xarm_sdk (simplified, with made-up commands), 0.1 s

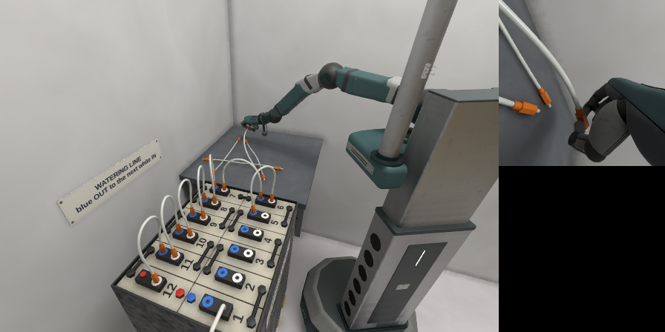R 676 518 910, 60 8 -79, 34 87 35, 2, tips 18 34 105, 18 58 108, 7 45 63. Base. Camera -616 619 1479, 84 -7 -54, -8 -100 -1
arm.set_servo_cartesian([675.7, 517.9, 909.8, 156.3, 30.0, 146.2])
arm.set_gripper_position(17)
arm.move_thumb(18.1, 34.4, 105.5)
arm.move_index(18.4, 57.9, 107.6)
arm.move_middle(6.5, 44.7, 62.8)
base.move(0.0, 0.0, 0.0)

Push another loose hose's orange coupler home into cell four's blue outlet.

arm.set_servo_cartesian([671.3, 518.9, 927.5, 150.0, 22.9, 139.8])
arm.set_gripper_position(0)
arm.move_thumb(18.8, 43.7, 100.5)
arm.move_index(20.7, 47.7, 101.3)
arm.move_middle(6.5, 44.7, 62.7)
base.move(-0.1, 0.0, 0.0)
